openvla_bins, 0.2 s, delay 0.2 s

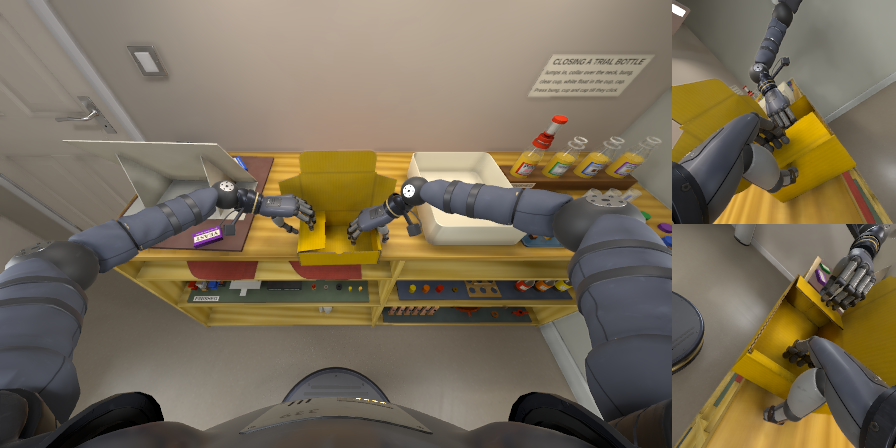R 103 51 728, 4 61 79, -100 3 3, 82, tips 14 -2 124, 21 95 125, 4 95 125, -13 96 122, -28 96 107. L -98 13 679, 45 54 71, -89 30 34, 38, tips 15 -21 124, 21 -73 125, 4 -73 125, -12 -74 122, -28 -76 109. Base. Head 0 52. Camera 1460, 0 -62 -78

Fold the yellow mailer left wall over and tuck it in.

128 128 128 128 128 128 231 128 128 128 128 128 128 128 128 128 128 128 128 128 128 128 130 131 132 127 106 146 103 128 128 128 128 128 128 128 128 128 128 128 128 128 128 128 128 128 128 128 128
